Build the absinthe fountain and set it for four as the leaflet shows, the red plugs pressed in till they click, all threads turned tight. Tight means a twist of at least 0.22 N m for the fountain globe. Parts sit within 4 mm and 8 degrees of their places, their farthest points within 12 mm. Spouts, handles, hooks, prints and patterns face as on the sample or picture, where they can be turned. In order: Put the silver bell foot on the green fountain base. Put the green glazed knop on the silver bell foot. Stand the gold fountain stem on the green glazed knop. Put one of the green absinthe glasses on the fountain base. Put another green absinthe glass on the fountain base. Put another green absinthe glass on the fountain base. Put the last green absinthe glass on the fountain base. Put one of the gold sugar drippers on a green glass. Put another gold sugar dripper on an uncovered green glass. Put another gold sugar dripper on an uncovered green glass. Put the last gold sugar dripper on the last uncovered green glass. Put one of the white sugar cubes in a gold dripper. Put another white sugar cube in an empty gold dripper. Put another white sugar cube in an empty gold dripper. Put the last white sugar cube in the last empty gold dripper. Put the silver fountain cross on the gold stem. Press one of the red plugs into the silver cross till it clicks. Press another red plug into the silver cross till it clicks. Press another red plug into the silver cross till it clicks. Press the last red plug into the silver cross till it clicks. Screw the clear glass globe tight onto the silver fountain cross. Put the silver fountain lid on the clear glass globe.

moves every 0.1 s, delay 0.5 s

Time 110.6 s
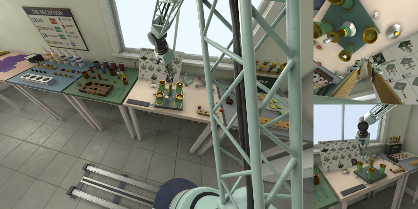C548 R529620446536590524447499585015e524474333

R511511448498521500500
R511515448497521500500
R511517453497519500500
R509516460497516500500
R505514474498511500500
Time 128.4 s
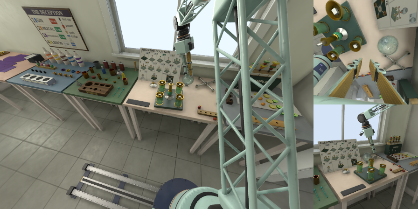C548 R563615438528592473567501574032e544489352

R544522528510511504500
R543522528510511504500
R544522529510511504500
R543522528511511504500
R538524525510510503500
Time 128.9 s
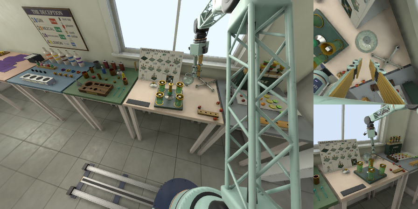C548 R586626453512597480581502559032e563498359

R532525521509508502500
R519523514506505501500
R508518507
R500512502
R499507500
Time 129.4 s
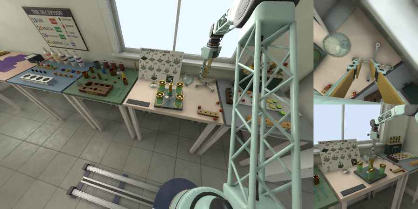C548 R609637467502600493591501541032e581509365

R499502500502500499500
hold
hold
hold
R500508500
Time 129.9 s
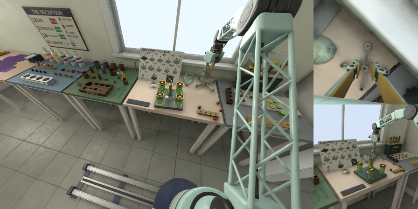C548 R616646472499600499593501536032e588516367

R500516500
R500522500
R500519500500500500475
R500512500
R500506499
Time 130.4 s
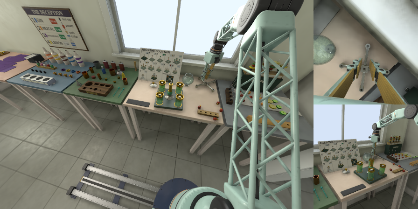C548 R615646472500600500593500536032e588515367

hold
R500500500
hold
hold
hold
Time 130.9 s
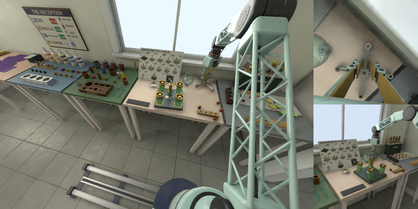C548 R615655472500600500593500536029e588519369

hold
R500492500
R498481499
R493464496
R486453493499499500500
R475452487499498500500
R466458483499497500500
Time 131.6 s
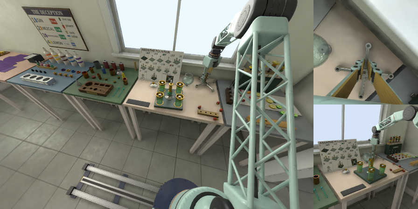C548 R615655472500600500593500536012e588519369

R460464479499497499500
R458466478498496500500
R456467477498496501500
R456468477498497501500
R456468477498497501500
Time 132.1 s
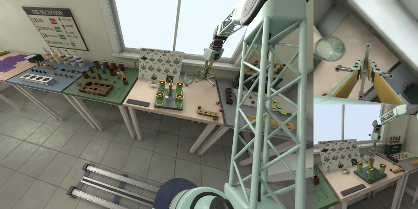C548 R608636468500600501593500537012e584507362

R456468478498496501500
R457468478497496501500
R456468477498497501500
R456469478498497501500
R456469477498496501500
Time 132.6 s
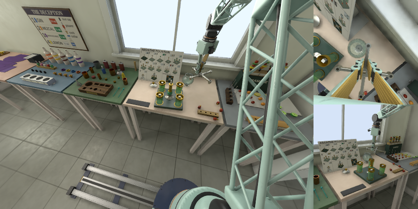C548 R586619456501600502590498543012e571488349

R455473477498496501500
R453478475498496501500
R450487475499496501500
R448496474499496501500
R449506474498496500500
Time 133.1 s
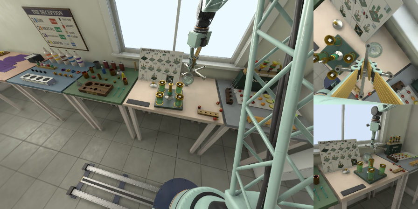C548 R563603444501600501587499549012e559474336

R451511475498496501500
R456514477498497501500
R463513480499497501500
R475511487
R488510494
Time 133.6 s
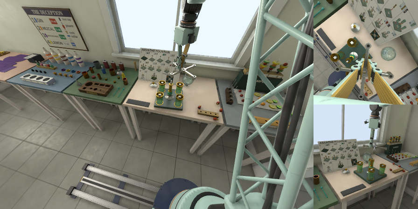C548 R538596431501600502584499555012e547464323

R497508499
R500506500
hold
hold
hold
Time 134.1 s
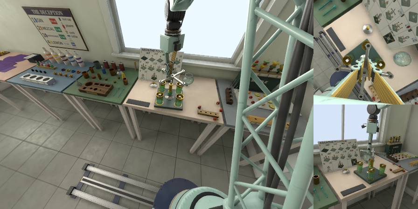C548 R520603422501600501581498559012e537462318

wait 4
R500504500
R500509501
R500513501
R500513500
R500514499
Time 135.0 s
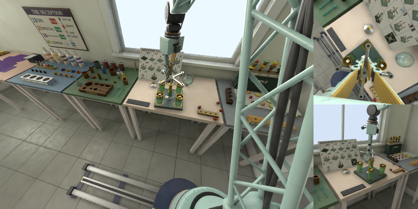C548 R519605421500600500581500559012e537462320

R500513500
R500512500
R500511500500500500514
R500507500
hold
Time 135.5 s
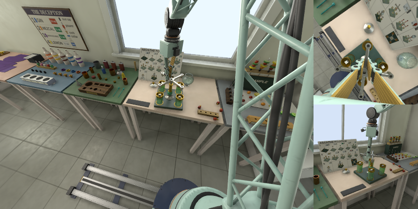C548 R519611421500600500581500559012e537464322

hold
hold
hold
R500492500
R501482499
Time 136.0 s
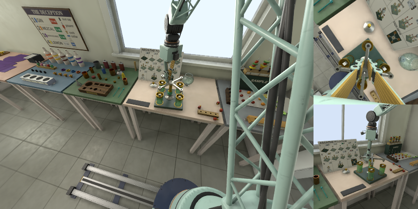C548 R519616421500600500581500559016e536466324

R507467497500502500500
R515461494500505500500
R529471488501509501500
R540489483501512501500
R548507480501514501500
R549516480501515501512
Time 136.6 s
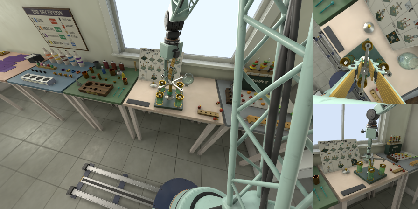C548 R520611421500600501581500559027e536465323

R550521479501515500500
R549521479501515500500
R549521479501515499500
R549522480501515499500
R549523479501515499500
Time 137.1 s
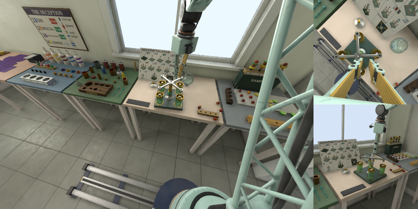C548 R535603415498600503590500544027e545457312

R549522479502515498500
R549522479502515498500
R549521479501515498500
R550521480501515498500
R549522480501515498500
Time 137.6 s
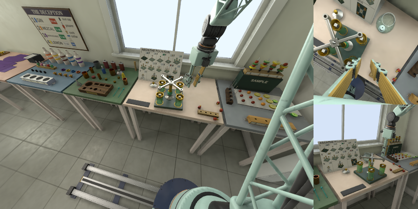C548 R563615403497600506599502516039e557455308

R549522480502515498500
R549522479501516498500
R549522479501516497500
R548523480501515497500
R544523482501513497500
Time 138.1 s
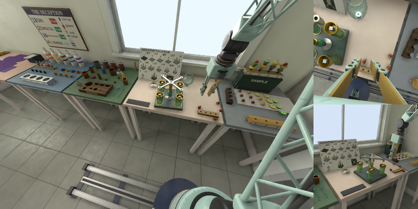C548 R589626393499599510599502489039e569455306

R538525485501512497500
R524523491500508497500
R511519496
R502512499
R500507500
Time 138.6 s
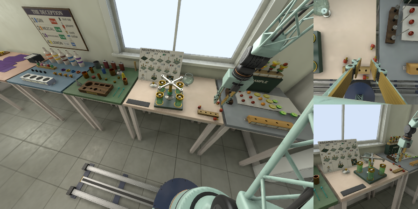C548 R614638382503599513593502462039e583458308

R500502500500500499500
hold
R500500500
hold
hold
